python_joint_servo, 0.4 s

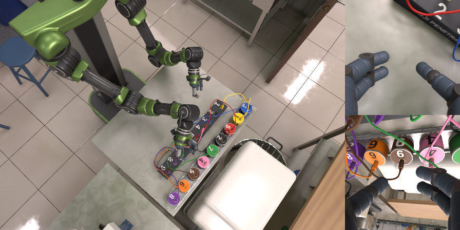R joints -18 53 74 -60 -106 -87, 778 -146 189, 49 -19 -85, 10 98 -17, 38, tips 0 -28 146, 12 26 146, -12 27 146. L joints 5 19 123 40 -100 128, 586 186 93, 35 -2 -94, 41 -89 18, 36, tips 0 27 145, 12 -26 147, -12 -26 147. Torso joints 446. Base. Camera 855 -362 1369, -21 26 -94, 76 65 1
right.servo_j([-0.306, 0.928, 1.284, -1.054, -1.843, -1.519])
right.gripper.move(0.038)
right.move_thumb(0.000, -0.028, 0.146)
right.move_index(0.012, 0.026, 0.146)
right.move_middle(-0.012, 0.027, 0.146)
left.servo_j([0.081, 0.324, 2.154, 0.695, -1.743, 2.227])
left.gripper.move(0.036)
left.move_thumb(0.000, 0.027, 0.145)
left.move_index(0.012, -0.026, 0.147)
left.move_middle(-0.012, -0.026, 0.147)
torso.move(0.446)
base.move(0.000, 0.000, 0.000)

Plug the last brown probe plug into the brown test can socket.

right.servo_j([-0.312, 0.906, 1.333, -1.063, -1.850, -1.538])
right.gripper.move(0.037)
right.move_thumb(0.000, -0.027, 0.146)
right.move_middle(-0.012, 0.026, 0.146)
left.servo_j([0.081, 0.324, 2.155, 0.695, -1.744, 2.228])
